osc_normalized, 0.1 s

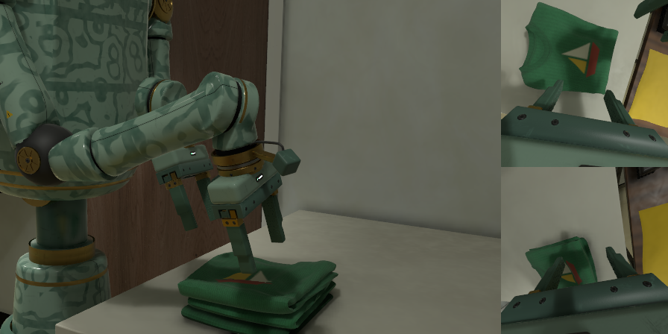R 485 -148 937, 19 23 -95, -12 -96 -26, 78. L 333 -39 940, 40 -2 -92, -1 -100 2, 77. Base. Camera 748 -845 1165, -37 92 -15, 92 38 3

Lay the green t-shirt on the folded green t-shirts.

[-0.021, -0.044, 0.019, -0.016, 0.015, -0.036, -0.59, 0.005, 0.046, 0.024, -0.001, 0.047, -0.001, -0.60, 0.000, 0.000, 0.000]
